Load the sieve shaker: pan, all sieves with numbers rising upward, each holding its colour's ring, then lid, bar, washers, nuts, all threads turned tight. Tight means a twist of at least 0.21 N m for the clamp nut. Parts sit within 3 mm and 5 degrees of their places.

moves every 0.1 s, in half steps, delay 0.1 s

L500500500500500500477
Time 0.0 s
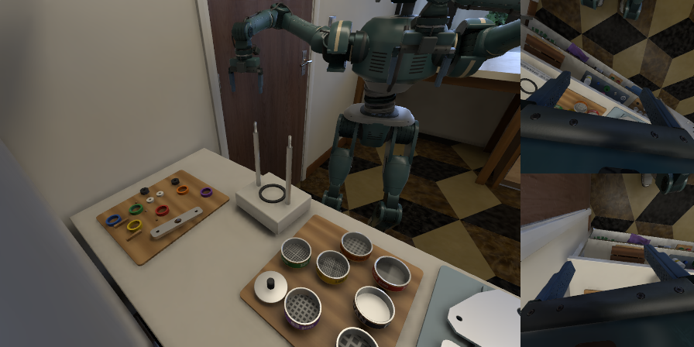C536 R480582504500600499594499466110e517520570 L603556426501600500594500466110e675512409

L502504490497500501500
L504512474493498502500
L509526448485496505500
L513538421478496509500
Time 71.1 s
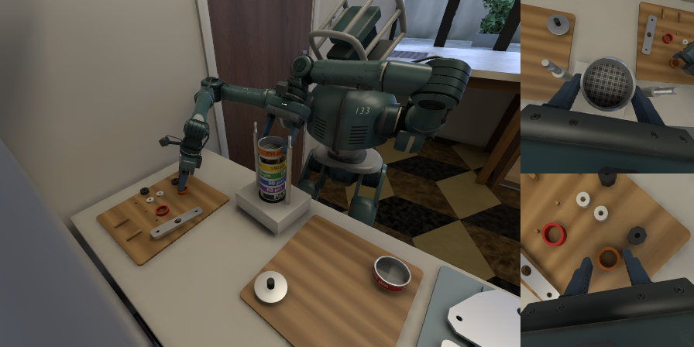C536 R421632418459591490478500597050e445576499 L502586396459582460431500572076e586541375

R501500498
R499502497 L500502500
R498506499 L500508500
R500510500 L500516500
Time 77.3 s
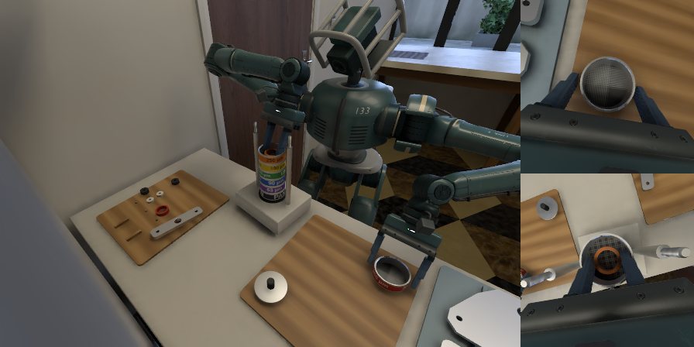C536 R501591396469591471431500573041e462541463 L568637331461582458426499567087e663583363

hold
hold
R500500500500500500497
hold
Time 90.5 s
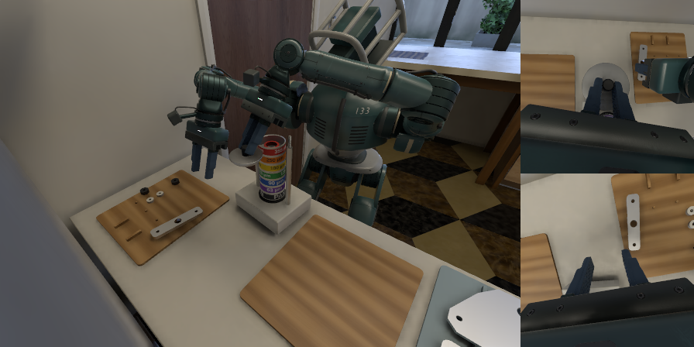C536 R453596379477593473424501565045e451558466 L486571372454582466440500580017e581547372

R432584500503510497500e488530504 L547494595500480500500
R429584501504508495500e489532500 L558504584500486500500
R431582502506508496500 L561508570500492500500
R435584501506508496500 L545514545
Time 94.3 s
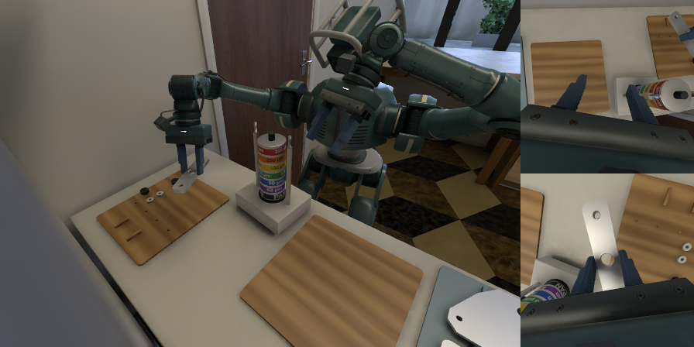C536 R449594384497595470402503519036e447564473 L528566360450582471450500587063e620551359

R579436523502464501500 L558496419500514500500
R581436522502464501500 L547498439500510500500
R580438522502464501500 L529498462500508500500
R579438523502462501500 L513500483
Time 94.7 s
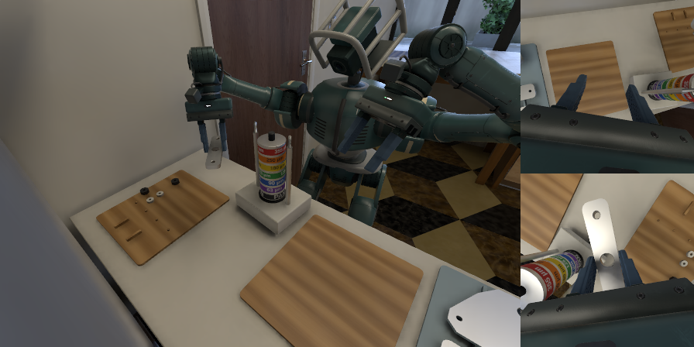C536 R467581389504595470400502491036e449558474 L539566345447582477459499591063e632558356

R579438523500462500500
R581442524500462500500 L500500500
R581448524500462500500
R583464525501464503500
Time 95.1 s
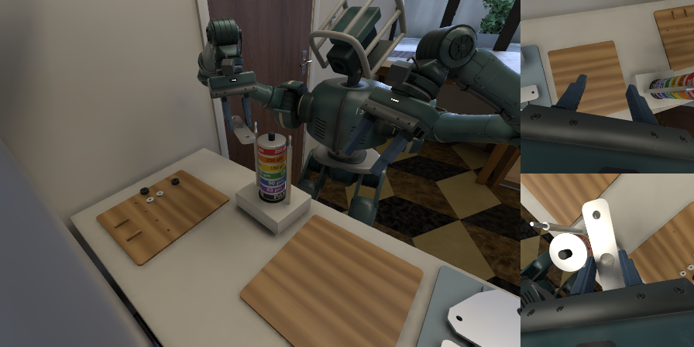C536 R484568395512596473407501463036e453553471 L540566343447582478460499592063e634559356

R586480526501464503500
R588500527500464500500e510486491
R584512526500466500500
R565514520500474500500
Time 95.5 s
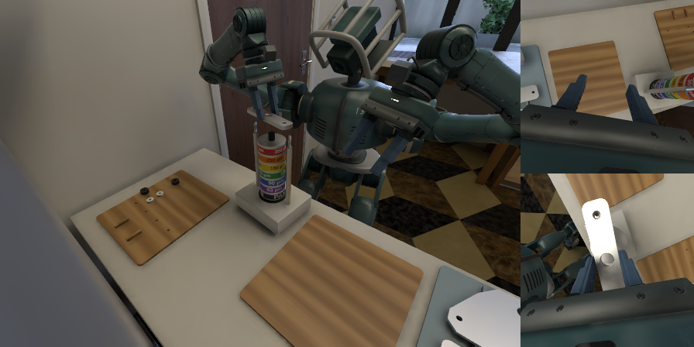C536 R503565400517596478420500440036e456548468 L540566343447582477460500592063e633559356

R543512512500484500500
R519506505501492498500
R506502502
hold
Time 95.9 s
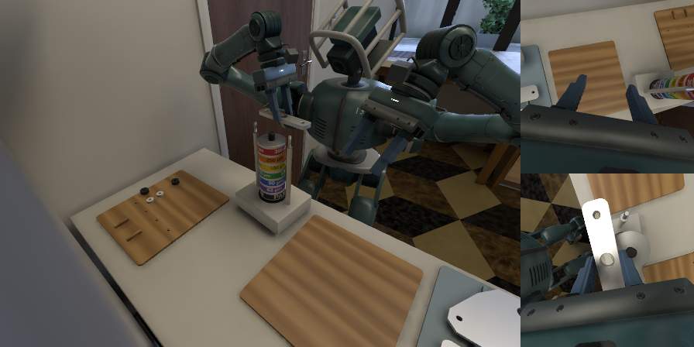C536 R511567403519596480427500431036e457548466 L540566343447582477460500592063e634559356

hold
R491500495
R483500487
R472502479
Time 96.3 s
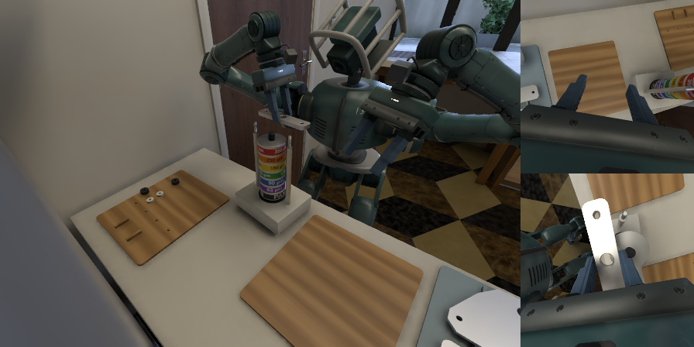C536 R509568402519596480427500431036e456548466 L540566343447582477460500592063e634559356

R465504474
R469504475
R479502483
R490504492499500502500
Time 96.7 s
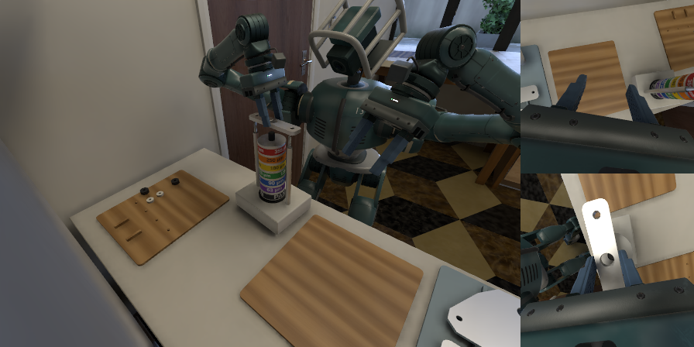C536 R503568397520596480427501431036e456550465 L540566343447582477460500592063e634559356

R496510499
R500514500
R500512500
R500506500
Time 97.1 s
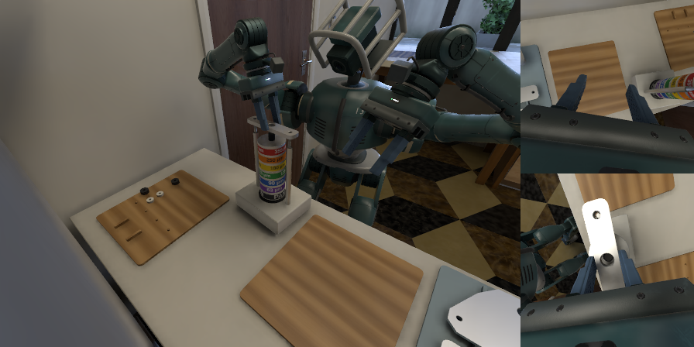C536 R502571396519596480428500431036e455551465 L540566343447582477460500592063e634559356

hold
hold
R500506500
R500516500
R500522500
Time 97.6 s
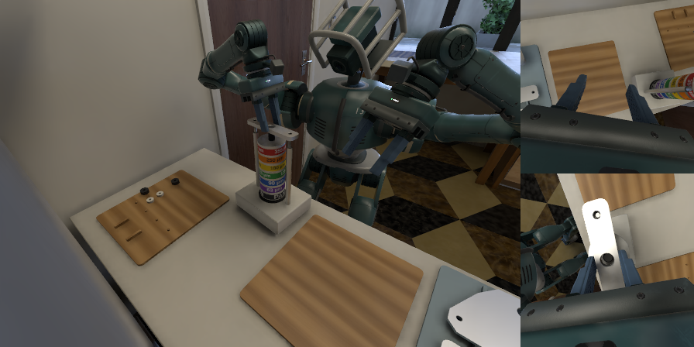C536 R502572396519596480428500431036e455552465 L540566343447582477460500592063e634559356

R500524500
R500522500e495504507
R500518500500500500510
R501510503500500500507
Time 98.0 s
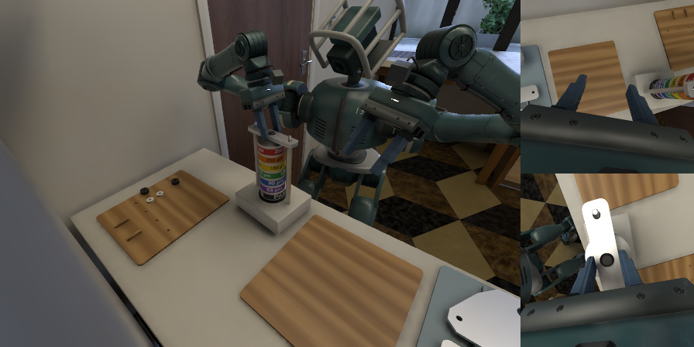C536 R502577396519596480427500431036e453554466 L540566343447582477460500592063e634559356

hold
hold
hold
hold
R500484500
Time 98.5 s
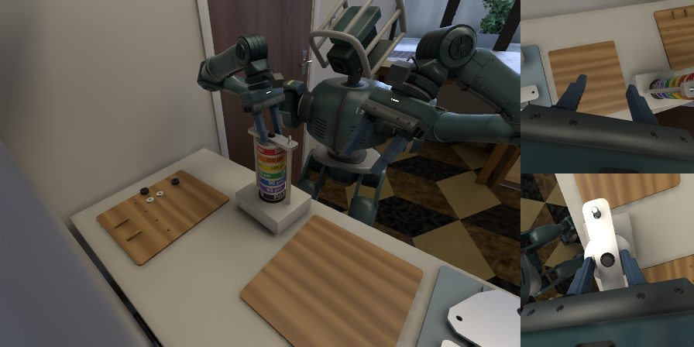C536 R502578396519596480427500431043e453554466 L540566343447582477460500592063e634559356

R498468499
R493454502500502500500
R483450506500506500500
R459466519498516499500
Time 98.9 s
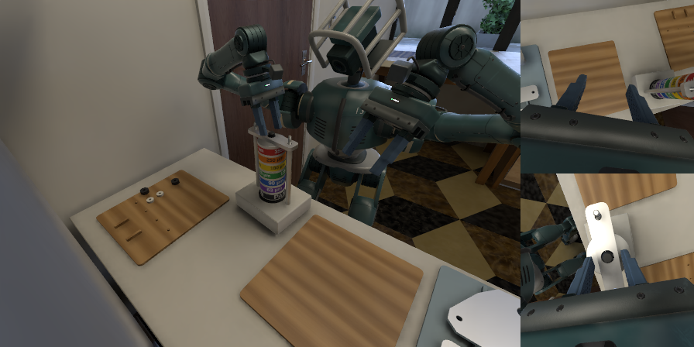C536 R502572396519596480427500432043e454552466 L540566343447582477460500592063e634559356

R434486528498524499488
R412498535496532499500
R404502539496536499500e480522569
R402504538499536497500
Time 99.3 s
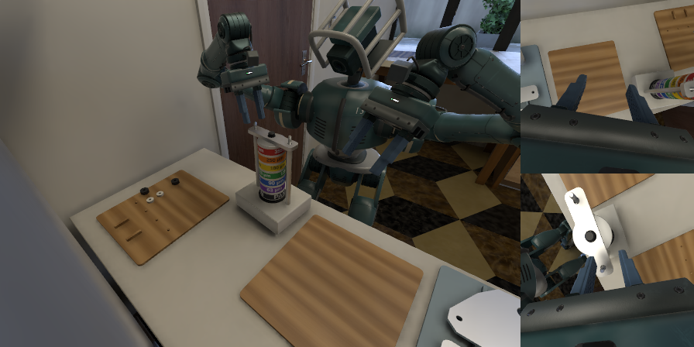C536 R488567402516595475417500445032e451554474 L540566343447582477460499592063e634559356

R403506536498536499500
R403514532498536499500
R405522526498536499500
R406534518498536499500
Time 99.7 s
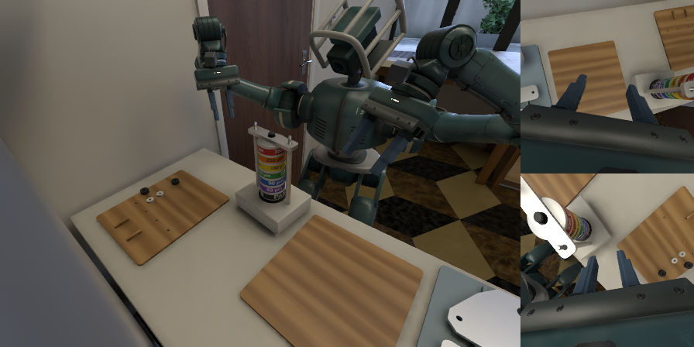C536 R467569409510595469405500470031e448560487 L540566343447582477460499592063e634559356

R408542512497536501500
R410548507497536501500
R410554500497536501500e496524526
R410558500497536501500
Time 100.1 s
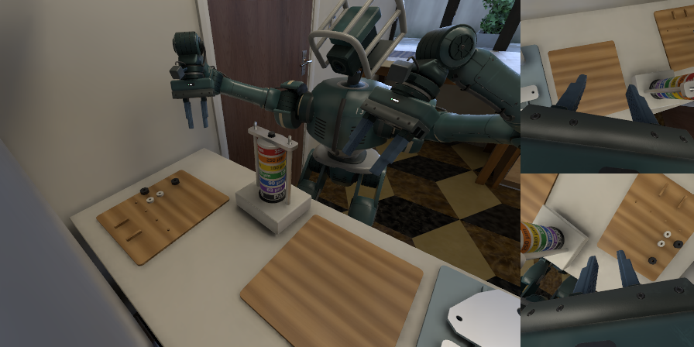C536 R447577412501594466400500496031e446567494 L540566343447582477460499592063e634559356

R410558500496536500500
R408558500496536500500
R409558502497536503500
R412560501497536503500
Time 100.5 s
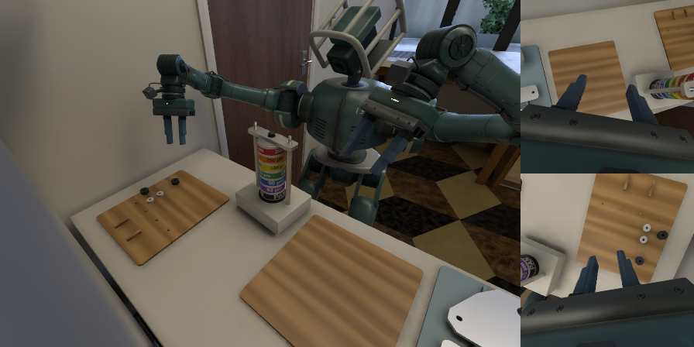C536 R427590412492593464403501523031e445572498 L540566343447582477460500592063e634559356

R416562500497536503500
R427566500497536503500
R440572501497536503500
R454582502497536503500
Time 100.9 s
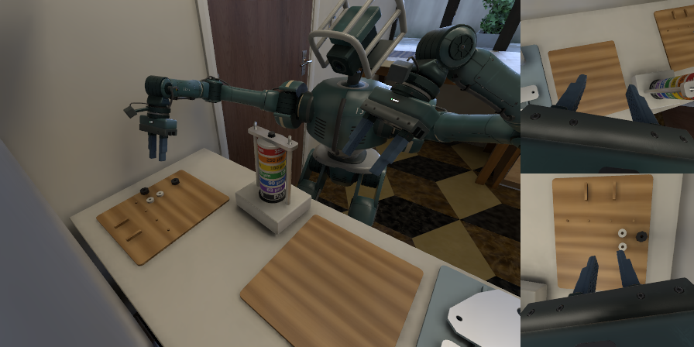C536 R409604412481592466413500548031e445577499 L540566343447582477460500592063e634559356

R467586502497536503500
R482590502497534503500e499516504
R491590501497532501500e499512502
R497570501497524501500e499508497
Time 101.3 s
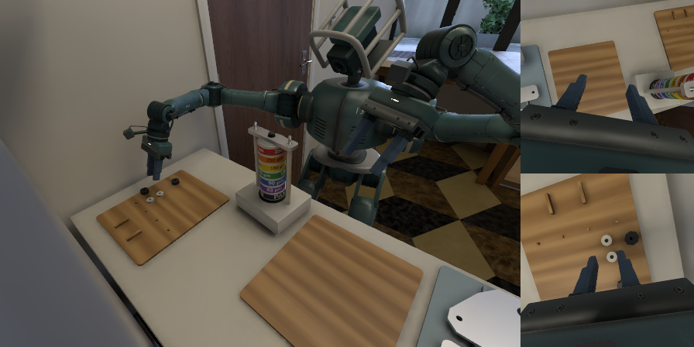C536 R401623413471591471429500570031e444581499 L540566343447582477460500592063e634559356

R499546502499516502500
R500520500
R500506500500502500500
hold
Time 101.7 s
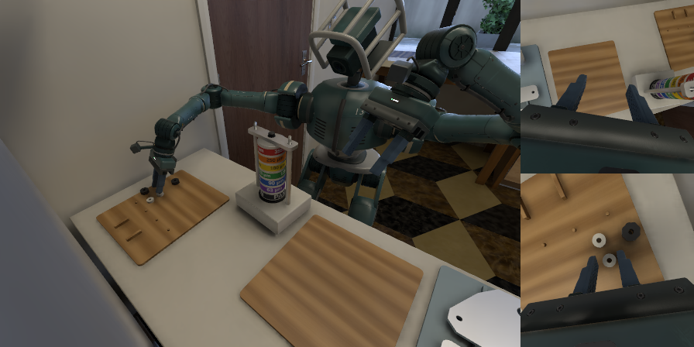C536 R401634413467591474438500579031e444582499 L540566343447582477460500592063e633559356

hold
R500510500
R500522500
R497528501
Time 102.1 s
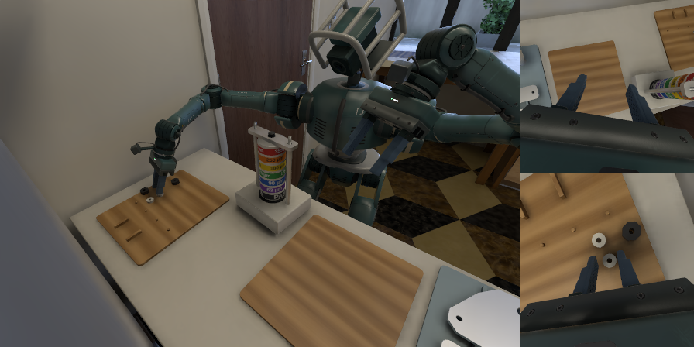C536 R401635413467591474439500579031e444582499 L540566343447582477460500592063e633559356

R498524499
R500514500
hold
hold
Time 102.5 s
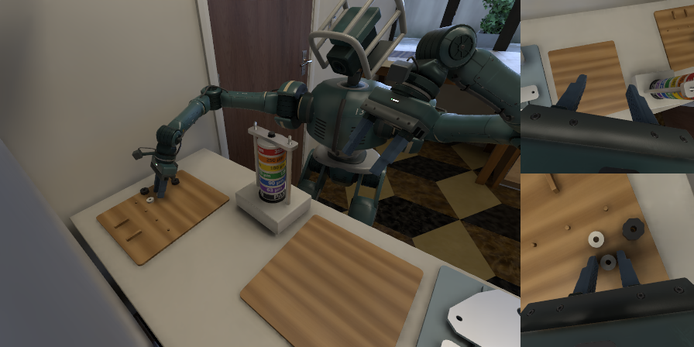C536 R401639413467591474439500579031e444583498 L540566343447582477460500592063e633559356

R500500500500500500485
hold
hold
hold
hold
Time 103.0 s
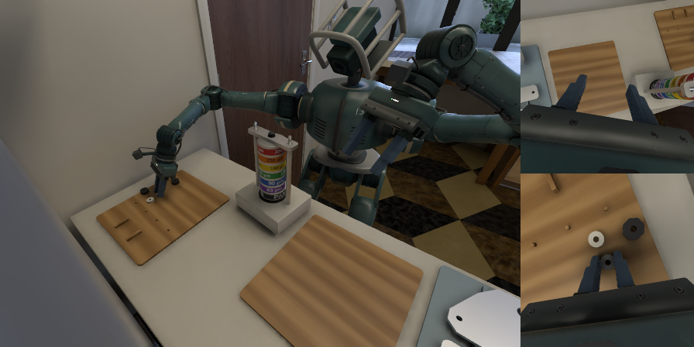C536 R401639413467591474439500579022e444583499 L540566343447582477460500592063e633559356

hold
R500484500
R500464500
R504436500
R514418497
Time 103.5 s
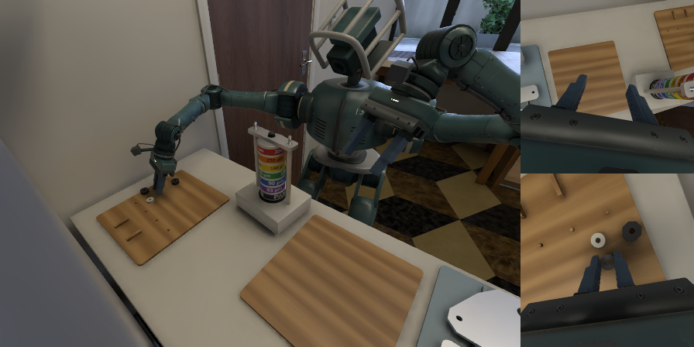C536 R401634413467591474439500579022e444583499 L540566343447582477460500592063e633559356

R540422490
R568434483
R582442480
R587444479
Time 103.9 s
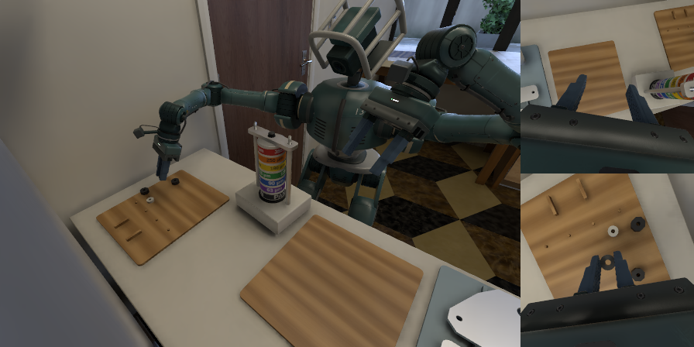C536 R411618410466590474439500579022e444580499 L540566343447582477460500592063e633559356

R591444479e501472481
R592444477e502464477
R591446479
R591446479
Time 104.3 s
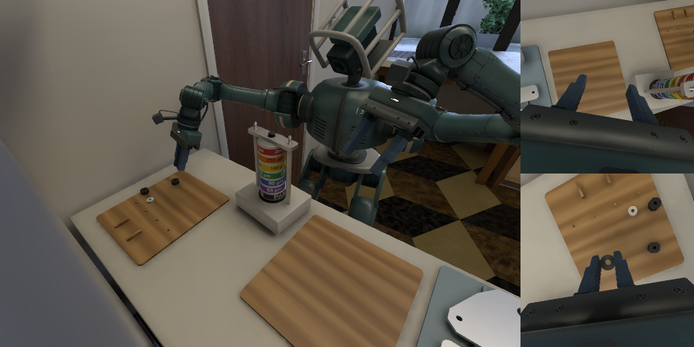C536 R431605406466590474439500579022e445574495 L540566343447582477460500592063e633559356

R592444477
R591446479
R591446479
R589444478
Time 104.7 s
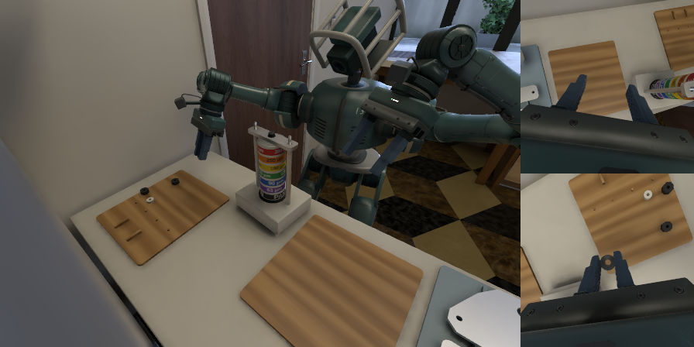C536 R451594402466590474439500579022e446566486 L540566343447582477460500592063e633559356

R589444478e524446449
R589446478
R591444479
R591444479e541446449
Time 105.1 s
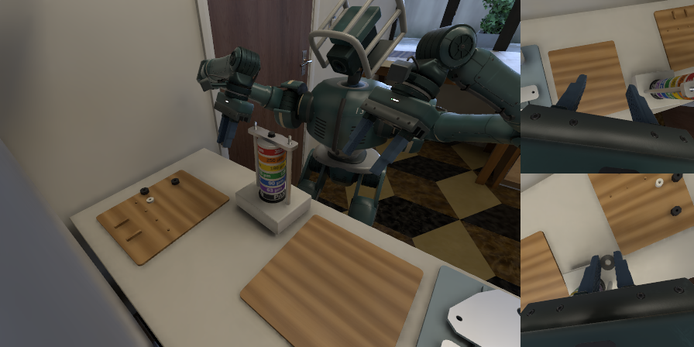C536 R471582397466591474439500579022e451555475 L540566343447582477460500592063e634559356

R591446479e552432460
R592448477e559432462
R597456477e566432467
R599470475e569442464
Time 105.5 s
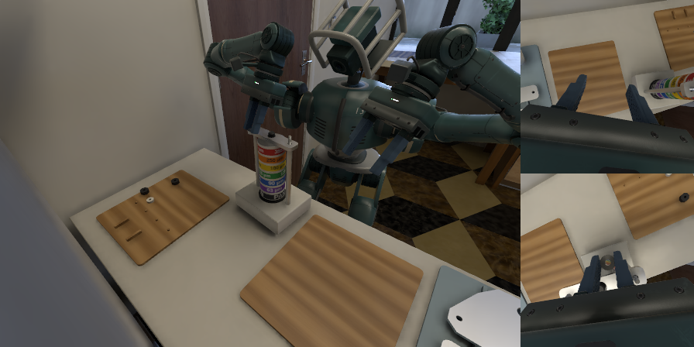C536 R491570393466591475439499579022e462541465 L540566343447582477460500592063e633559356

R600482478
R596494478
R573500483
R547502488
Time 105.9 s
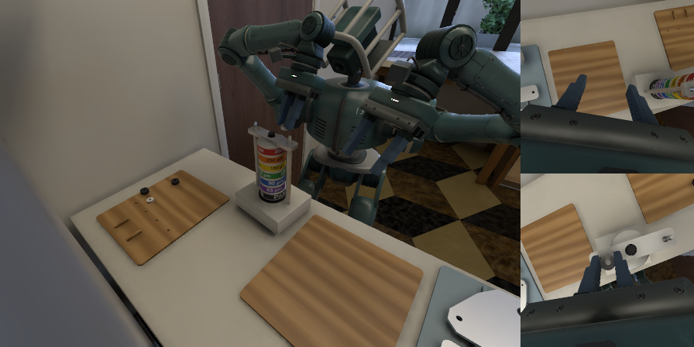C536 R512567388466591475439499579022e476532456 L540566343447582477460500592063e633559356

R521502495499500497500
hold
R500500500
hold
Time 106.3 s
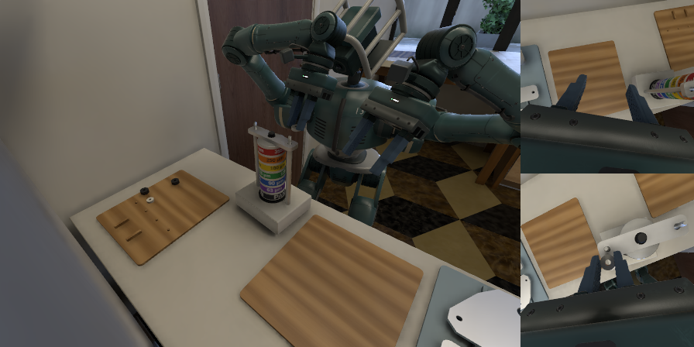C536 R516567387467591474439500579022e480530453 L540566343447582477460500592063e633559356

R498500499
R491502495
R483504487
R480504484
R482504487
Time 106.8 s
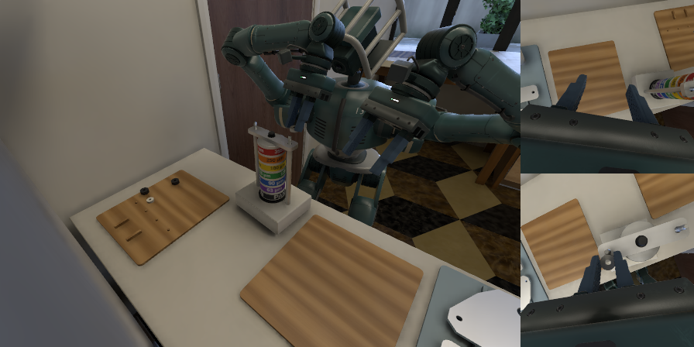C536 R514568386467591474439500579022e479531452 L540566343447582477460500592063e634559356

R490506492
R497510497
R500512500
R500512500
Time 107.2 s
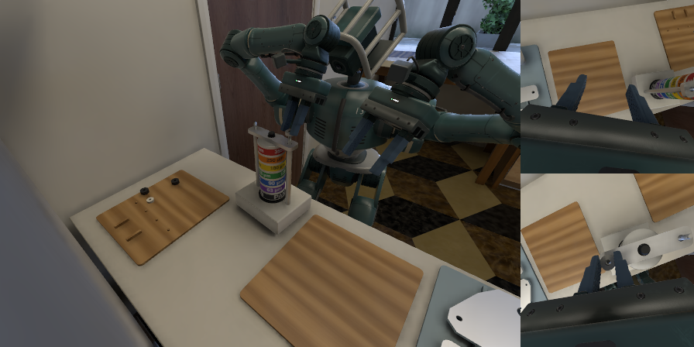C536 R512569384467591474439500579022e478532452 L540566343447582477460500592063e634559356

hold
R500502500
hold
hold
R500510500
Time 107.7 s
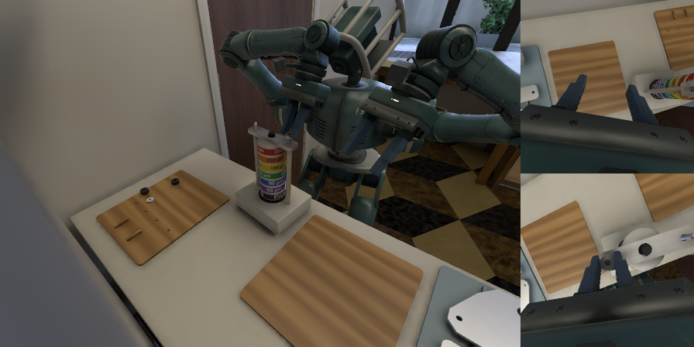C536 R512571384467591474439500579022e477533451 L540566343447582477460500592063e634559356

R500518500
R500522500
R500520500500500500510
R500514500500500500508
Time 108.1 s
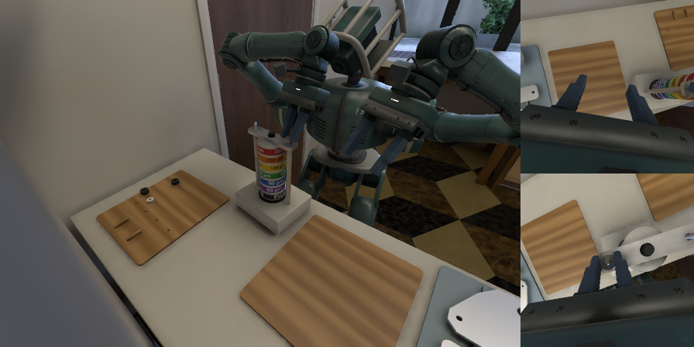C536 R512574384467591474439500579022e477534451 L540566343447582477460500592063e634559356

hold
hold
hold
hold
R500482500
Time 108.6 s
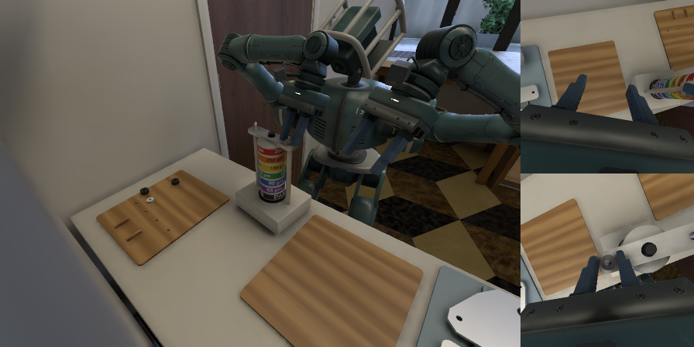C536 R512576384467591474439500579030e476534451 L540566343447582477460500592063e634559356

R497466501
R483460504
R466466506
R436488512
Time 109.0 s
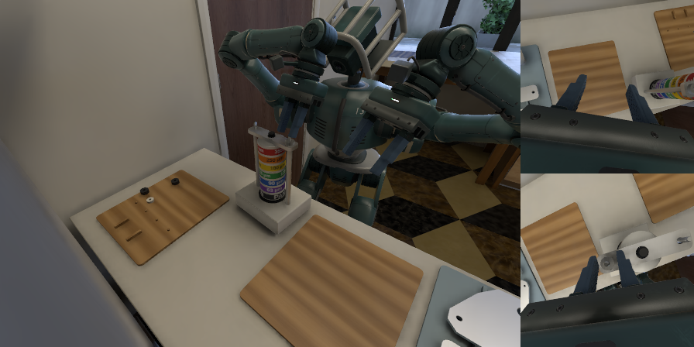C536 R510569384467591474439500579030e477533452 L540566343447582477460499592063e634559356

R411514515500502500500e449520545
R399536518
R403548519500502500500
R406554518499502502500
